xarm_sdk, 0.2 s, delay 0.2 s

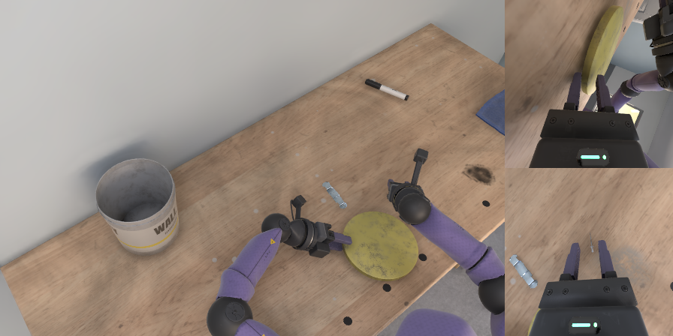R 595 23 49, 78 -3 -63, -4 -100 0, 28. L 431 155 25, 18 -85 -50, 11 -49 86, 22. Camera -73 296 957, 59 8 -80, 13 -99 0
right.set_servo_cartesian([595.0, 23.0, 49.3, 179.9, -51.1, -2.2])
right.set_gripper_position(350)
left.set_servo_cartesian([431.1, 154.7, 24.6, 120.2, 0.2, 12.0])
left.set_gripper_position(280)

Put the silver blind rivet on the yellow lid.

right.set_servo_cartesian([595.2, 23.2, 49.1, 179.9, -51.0, -2.2])
left.set_servo_cartesian([428.1, 172.1, 24.3, 120.5, 0.3, 11.9])
left.set_gripper_position(288)
